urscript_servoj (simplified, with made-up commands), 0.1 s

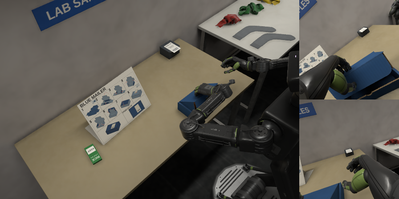R joints 53 66 -60 133 17 -57 125, 503 -177 1073, 50 63 -60, 84 -52 16, 36, tips 15 21 124, 21 73 125, 5 72 125, -12 73 121, -28 75 109. L joints 74 27 -82 119 27 -92 86, 488 32 1000, 23 -5 -97, -97 0 -23, 42, tips 16 -18 124, 21 -74 125, 4 -75 125, -12 -75 121, -27 -72 109. Torso joints 457. Base. Camera -119 913 2186, 52 -40 -76, -67 -74 -7
right: servoj([0.9185, 1.1552, -1.0516, 2.3236, 0.3028, -0.9910, 2.1737])
right: rq_move(159)
right: set_thumb([0.015, 0.021, 0.124])
right: set_index([0.021, 0.073, 0.125])
right: set_middle([0.005, 0.072, 0.125])
right: set_ring([-0.012, 0.073, 0.121])
right: set_little([-0.028, 0.075, 0.109])
left: servoj([1.2853, 0.4793, -1.4355, 2.0758, 0.4738, -1.6104, 1.5060])
left: rq_move(144)
left: set_thumb([0.016, -0.018, 0.124])
left: set_index([0.021, -0.074, 0.125])
left: set_middle([0.004, -0.075, 0.125])
left: set_ring([-0.012, -0.075, 0.121])
left: set_little([-0.027, -0.072, 0.109])
set_torso([0.457])
set_base([0.000, 0.000, 0.0000])

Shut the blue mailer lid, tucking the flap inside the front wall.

right: servoj([1.0408, 1.2089, -1.0790, 2.2310, 0.5674, -0.8734, 1.8773])
right: rq_move(160)
right: set_index([0.021, 0.072, 0.125])
left: servoj([1.2465, 0.4836, -1.4850, 2.0959, 0.3486, -1.5984, 1.5456])
left: rq_move(146)
left: set_thumb([0.015, -0.018, 0.124])
left: set_index([0.021, -0.073, 0.125])
left: set_middle([0.004, -0.074, 0.126])
left: set_ring([-0.012, -0.075, 0.122])
left: set_little([-0.028, -0.072, 0.109])
